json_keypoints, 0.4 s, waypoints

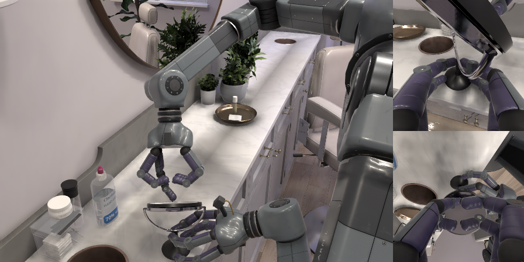R 485 90 134, -20 39 -90, -93 -36 4, 0, tips 1 1 177, 22 14 130, -22 13 130, -22 -13 130. L 449 130 34, 90 20 -40, 21 -98 0, 4, tips 22 11 175, 22 -12 176, -22 -38 175, -22 37 175. Camera 132 757 706, 35 -81 -47, -92 -39 -1
{"right": {"points": [508.1, 42.7, 241.8, 494.0, 93.7, 133.6, 475.3, 86.5, 134.5], "thumb": [0.7, 0.9, 176.6], "index": [22.1, 13.6, 130.0], "middle": [-22.1, 13.3, 130.0], "ring": [-22.1, -13.3, 130.1]}, "left": {"points": [341.7, 106.5, 81.9, 451.9, 118.3, 34.5, 446.8, 141.8, 34.5], "thumb": [22.1, 11.0, 175.1], "index": [22.1, -12.3, 175.6], "middle": [-22.1, -37.6, 175.3], "ring": [-22.1, 36.7, 175.3]}}

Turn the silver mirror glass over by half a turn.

{"right": {"points": [512.3, 31.7, 196.7, 488.2, 105.8, 105.0, 469.6, 98.4, 106.1], "thumb": [-0.3, -0.2, 175.6], "index": [22.1, 13.5, 129.8], "middle": [-22.1, 13.3, 130.4], "ring": [-22.1, -13.3, 130.4]}, "left": {"points": [341.7, 106.7, 80.8, 451.7, 120.6, 33.9, 447.5, 140.1, 33.9], "thumb": [22.1, 3.1, 171.7], "index": [22.1, 0.1, 170.5], "middle": [-22.1, -25.1, 172.9], "ring": [-22.1, 24.4, 172.9]}}
